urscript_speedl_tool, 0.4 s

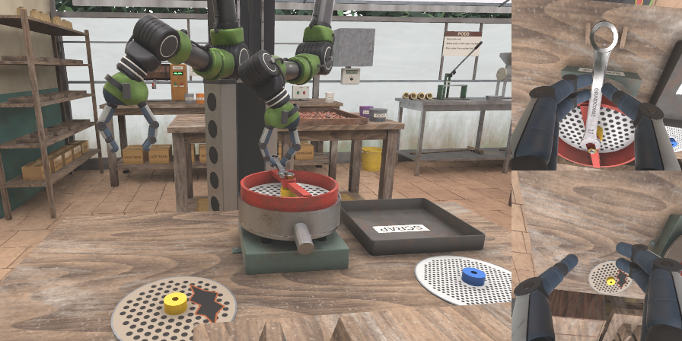R -276 156 815, 0 100 0, 94 0 35, 50, tips 0 -34 146, 12 33 147, -12 33 147. L 57 227 958, -8 100 -2, 99 8 10, 11, tips 0 14 145, 12 -13 145, -12 -14 145. Base. Camera 1189, 0 26 97, 100 0 0

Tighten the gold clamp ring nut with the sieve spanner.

speedl(in_tool([0.000, 0.000, 0.000, 0.00, 0.00, 0.00]), a=5) # right
rq_move(154) # right
set_thumb([0.000, 0.000, 0.000]) # right
set_index([0.000, 0.000, 0.000]) # right
set_middle([0.000, 0.000, 0.000]) # right
speedl(in_tool([-0.003, -0.029, 0.002, 0.00, -0.02, -0.23]), a=5) # left
rq_move(255) # left
set_thumb([0.000, 0.000, 0.000]) # left
set_index([0.000, 0.000, 0.000]) # left
set_middle([0.000, 0.000, 0.000]) # left
set_base([0.000, 0.000, 0.000])
